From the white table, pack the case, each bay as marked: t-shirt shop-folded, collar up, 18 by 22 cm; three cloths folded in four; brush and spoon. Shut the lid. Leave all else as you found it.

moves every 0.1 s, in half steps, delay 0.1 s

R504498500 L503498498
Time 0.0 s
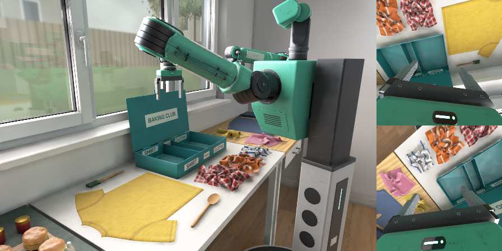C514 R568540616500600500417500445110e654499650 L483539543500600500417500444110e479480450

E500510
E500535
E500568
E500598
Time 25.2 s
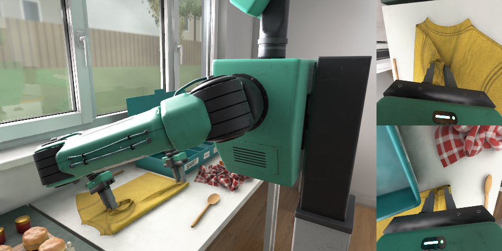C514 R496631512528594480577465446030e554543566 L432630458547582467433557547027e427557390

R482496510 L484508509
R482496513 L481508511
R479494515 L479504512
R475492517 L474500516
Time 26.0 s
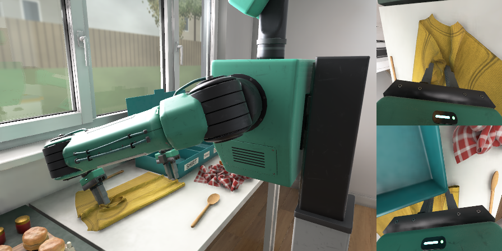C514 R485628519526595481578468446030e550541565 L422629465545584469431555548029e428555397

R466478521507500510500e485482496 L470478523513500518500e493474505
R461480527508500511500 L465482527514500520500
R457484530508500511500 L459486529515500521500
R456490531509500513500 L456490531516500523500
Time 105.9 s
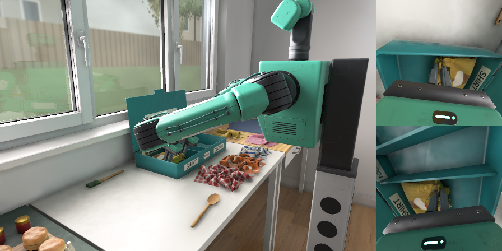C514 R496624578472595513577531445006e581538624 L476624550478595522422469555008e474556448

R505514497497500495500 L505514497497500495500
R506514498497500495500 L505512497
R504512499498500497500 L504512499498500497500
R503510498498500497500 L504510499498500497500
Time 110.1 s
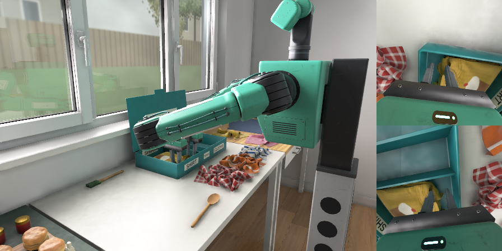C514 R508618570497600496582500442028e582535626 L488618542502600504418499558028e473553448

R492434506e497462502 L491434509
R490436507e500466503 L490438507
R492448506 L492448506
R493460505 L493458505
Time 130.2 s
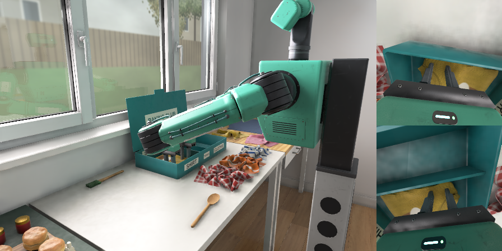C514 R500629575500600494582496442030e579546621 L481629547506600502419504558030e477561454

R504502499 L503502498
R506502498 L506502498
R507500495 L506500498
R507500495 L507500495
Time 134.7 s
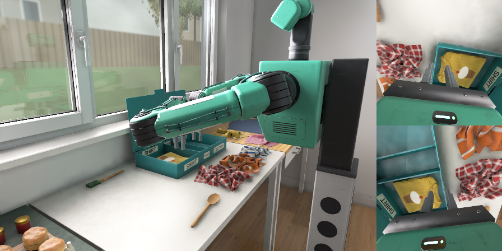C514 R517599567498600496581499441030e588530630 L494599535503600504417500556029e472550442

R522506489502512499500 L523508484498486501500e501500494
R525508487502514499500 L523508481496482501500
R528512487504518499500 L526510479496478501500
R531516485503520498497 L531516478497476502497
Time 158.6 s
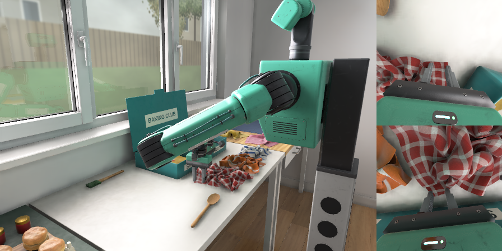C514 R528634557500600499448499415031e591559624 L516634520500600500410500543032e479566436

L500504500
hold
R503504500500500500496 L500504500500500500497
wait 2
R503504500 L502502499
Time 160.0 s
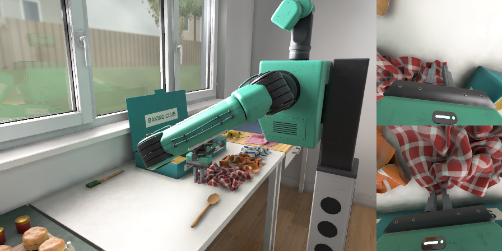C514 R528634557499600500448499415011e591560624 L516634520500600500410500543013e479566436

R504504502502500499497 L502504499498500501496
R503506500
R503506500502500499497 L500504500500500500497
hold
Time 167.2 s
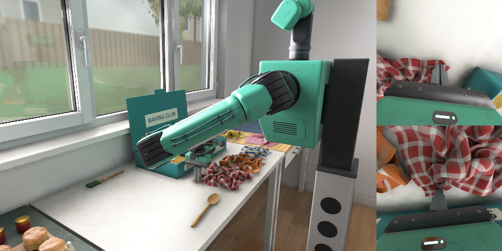C514 R528634557500600500448500415000e591560624 L513632517500600500412500547002e478564433

L473484473500510500500
L467490467500510500500
L463494462500508500500
L462496461500508500500
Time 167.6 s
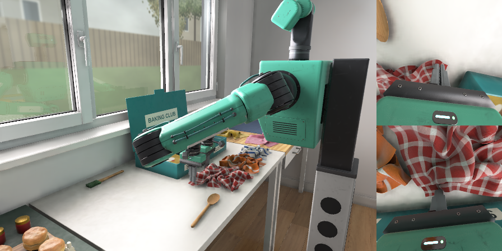C514 R528634557500600500448500415000e591560624 L506629511500600500415500553002e478559424

L464498464500508500500
L469498471498508501500
L475498476
L482500481500504500500
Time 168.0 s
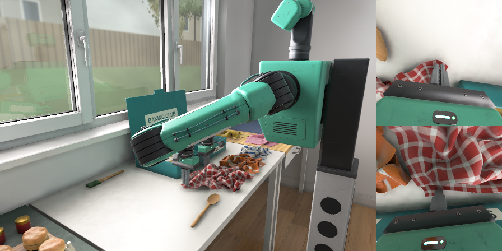C514 R528634557500600500448500415000e591560624 L499629504500600500418500557002e478555416

L490500490
hold
hold
L502498499
hold
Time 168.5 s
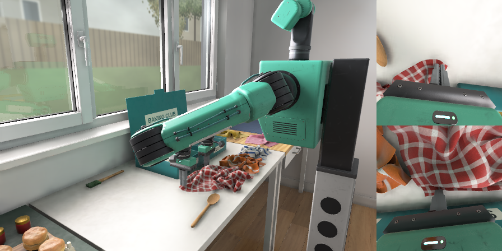C514 R528634557500600500448500415000e591560624 L497629502500600500419500558002e479554414

hold
L501498502
hold
R503502500 L504498502
R503496500 L504498502
R503488500 L505500504
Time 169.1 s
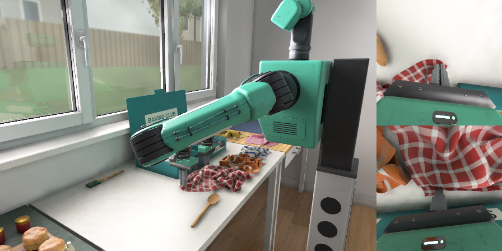C514 R528634557500600500448500415000e591560624 L498629503500600500419500558002e479554414

R503484500500502500517 L505498504
R506488501500504500500 L506498505
R508494501500506500528 L506498505500498500500
R510498503500506500500
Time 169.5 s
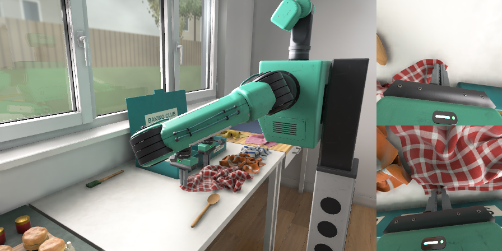C514 R529631557500600500446500416027e591559625 L498629504500600500418500558002e478555415

R510500503501506502507 L504498502
R508500501501506502500 L504498502
R508498501 L504498502
hold
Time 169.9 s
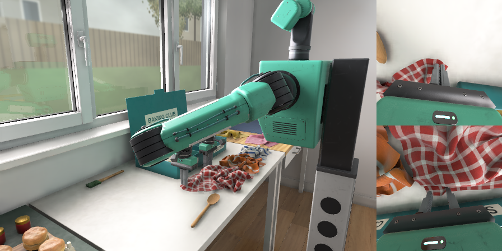C514 R530631558500600500442500418036e593559625 L499629504500600500418500557002e478555416

hold
hold
R502502499
R502504499
R503506500
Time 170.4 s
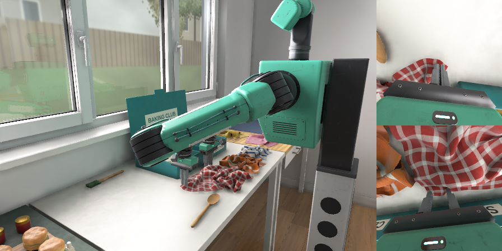C514 R530632558500600500442500418036e593560625 L499629504500600500418500557002e478555416

R503508500
R504508499
R503504498
hold
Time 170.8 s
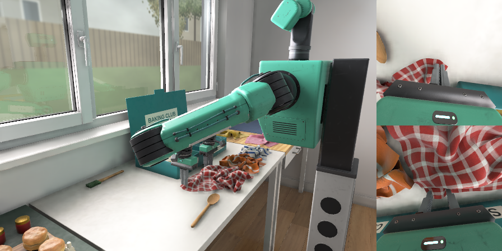C514 R531633557500600500442500418036e593560625 L499629504500600500418500557002e478555416

hold
hold
R501500502
R501504502
R503506500
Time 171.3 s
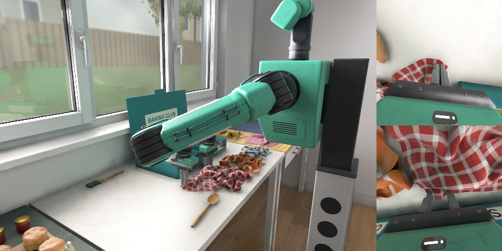C514 R530634557500600500442500418036e593561625 L499629504500600500418500557002e478555416

R503506500
L501500502
hold
hold
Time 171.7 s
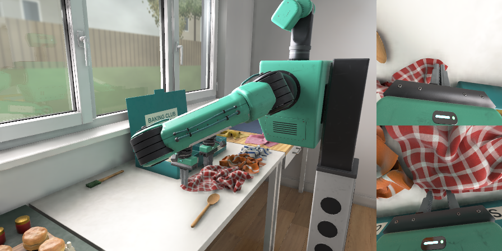C514 R530634557499600500442500418036e593561625 L499629504500600500418500557002e478555416

hold
R503506500500500500495
R503504500
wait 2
R503506500502500499496
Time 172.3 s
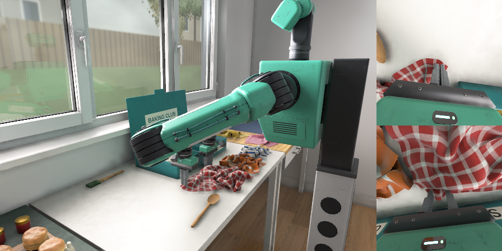C514 R530634557499600499442499418031e593561625 L499629504500600500418500557002e478555416

hold
hold
R504504502
R504504502500500500496
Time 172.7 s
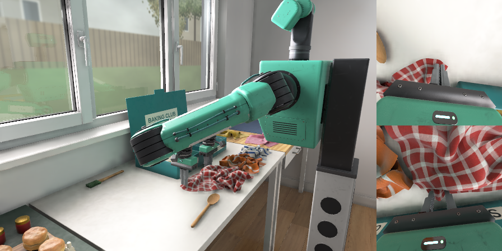C514 R530634557500600500443500418027e593561625 L499629504500600500418500557002e478555416

hold
R504506502
hold
R504506502502500499495
hold
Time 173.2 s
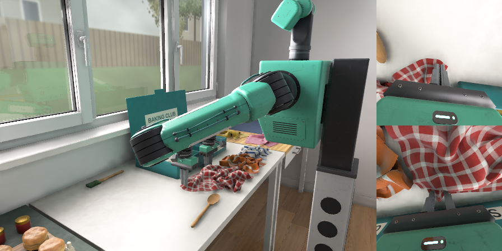C514 R530634557499600499443499418019e593561625 L499629504500600500418500557002e478555416

hold
hold
R504504502500500500496
hold
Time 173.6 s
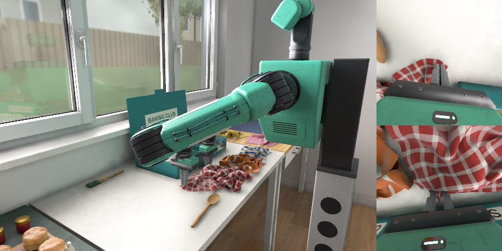C514 R530634557500600499443499418015e593561625 L499629504500600500418500557002e478555416

R503506500
hold
R503506500502500499495
hold
R504504502
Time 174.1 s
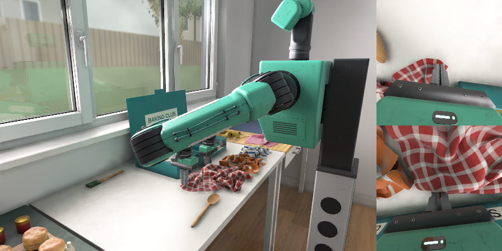C514 R530634557500600500443500418011e593561625 L499629504500600500418500557002e478555416

hold
R504506502501500502497
R504506502501500502506
hold
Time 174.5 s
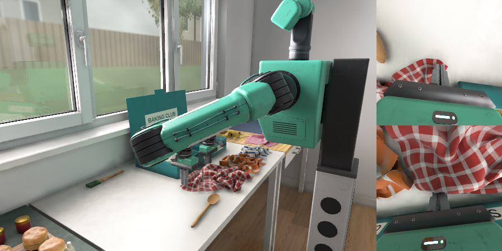C514 R530634557499600500443499418007e593561625 L499629504500600500418500557002e478555416

hold
R504506502500500500497
hold
hold
R503504500502500499504
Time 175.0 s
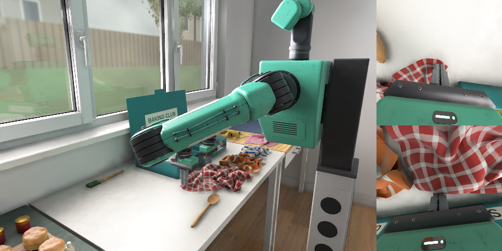C514 R530634557499600500443499418003e593561625 L499629504500600500418500557002e478555416

R503506500502500499495
hold
hold
R504504502
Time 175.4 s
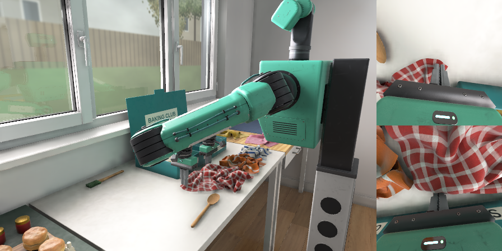C514 R530634557500600500443500418003e593561625 L499629504500600500418500557002e478555416

hold
R503506500
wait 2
R503494500 L503488500
R506484501 L502478503
R504474499500502500500 L503472505
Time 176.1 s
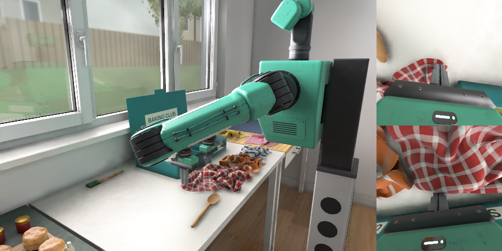C514 R531632557500600500443500418003e593560625 L499627505500600500418500557002e478554416

R504470499 L505470504
R503466500 L503468505
R503462500 L501466504500502503500e491482509
R503458500 L502462503
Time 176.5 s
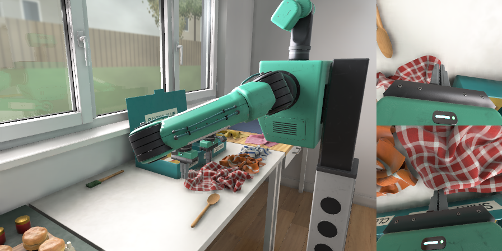C514 R531625557500600500442500419003e593557626 L499620506499600500418500558002e477552417

R503456500499500498500 L502458503500500500500
R502450499 L501452502
R502446499e493470507 L501448502
R503442500e493466507 L500444503
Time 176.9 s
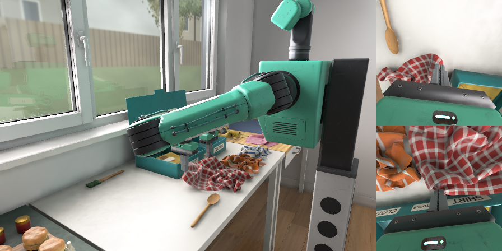C514 R531615557500600500442500419003e592552628 L499610506500600500418500558002e476547417

R503438500 L500440503
R503434500 L501438502
R503430500 L501434502
R503428500 L500432503
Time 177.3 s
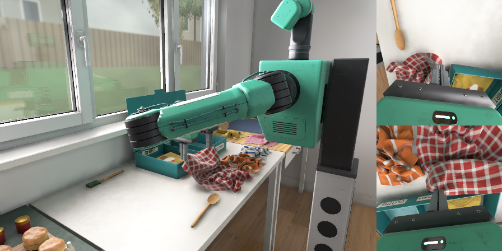C514 R531601558500600500442500419003e591545629 L498597507499600500418500558002e474542417

R501426502 L500430503
R503426500 L500428503
R503426500e495458506 L500428503
R503426500e492456503 L500430503
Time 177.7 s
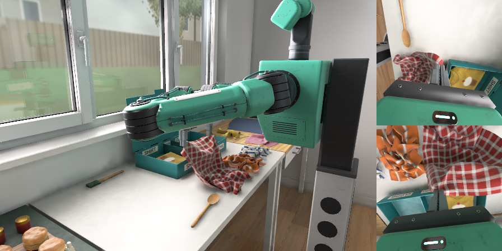C514 R531585558500600500442500419003e589537630 L498582507500600500418500558002e473536418

R504430502e494460502 L500434503
R503432500 L501436504
R501436502 L501440504e494468512
R501440502 L499444506
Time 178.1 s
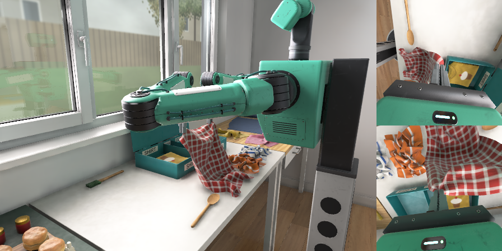C514 R531570558500600500442500419003e588528631 L497568508500600500418500558002e472529420

R503444500 L500446503
R501448502e500454500 L500450503e496488508
R501452502e503442500 L501456502e498480511
R501458502e502454499 L501460502e497468507
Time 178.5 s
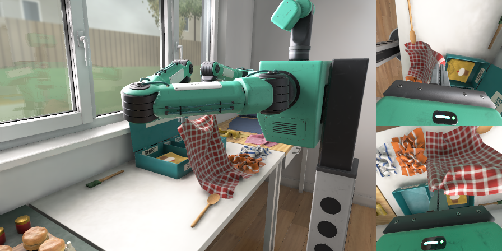C514 R531558558501600500442500419003e588518631 L497557509500600500418500558002e471524422

R503464500 L501464502e501458504
R503466500 L500468503e501466504
R501468502 L501472502
R501470502e502478499 L501472502
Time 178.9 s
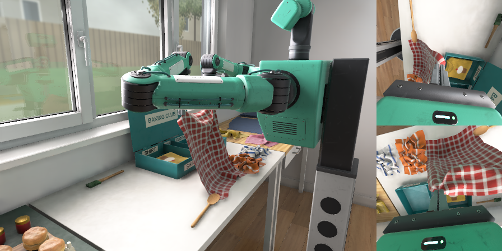C514 R531551559501600500442500419003e588513630 L496550509500600500418500558002e471517423

R503474500e504472499 L501474502
R504484499e502484499 L503484500
Re500498500
hold
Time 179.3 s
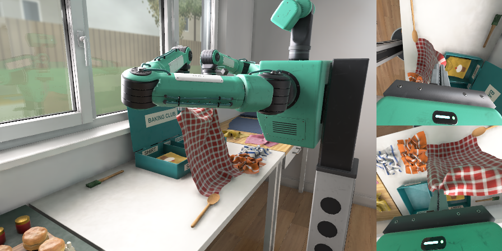C514 R531548559500600500442500419003e588509630 L496547509500600500418500558002e471516423

hold
hold
hold
hold
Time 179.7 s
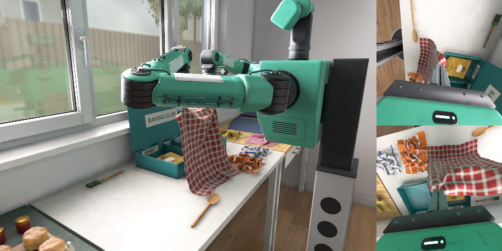C514 R531548559501600500442500419003e588510630 L496547509500600500418500558002e471516423

hold
hold
hold
hold
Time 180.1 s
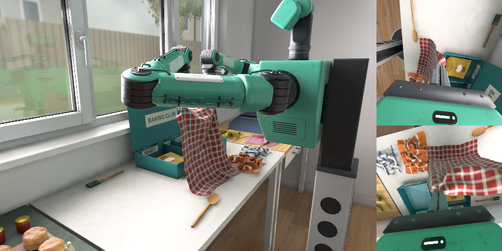C514 R531548559501600500442500419003e588510630 L496547509500600500418500558002e471516423

hold
hold
hold
hold
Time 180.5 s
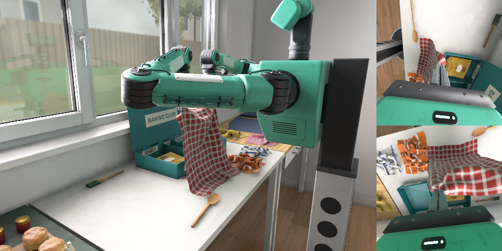C514 R531548559501600500442500419003e588510630 L496547509500600500418500558002e471516423

hold
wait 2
R503496500501500502500 L503496500
R504486502503500505500 L501486502502500503500e502484499
R503474505506500508500 L502474503506500508500e505464497
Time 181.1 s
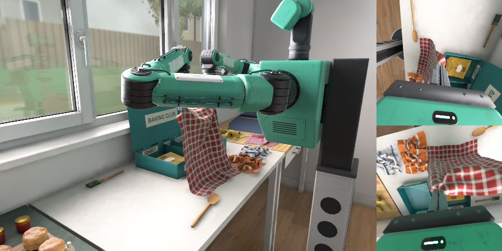C514 R531547559500600500442500418003e589509630 L496547509500600500418500558002e471515423

R505460507508500511500 L503462505509500513500e505464497
R506452508510500515500 L504454509510500515500e502474503
R506446508514500520500e524436500 L503448510513500518500e503474505
R505444511515500521500e530426498 L504446512515500521500
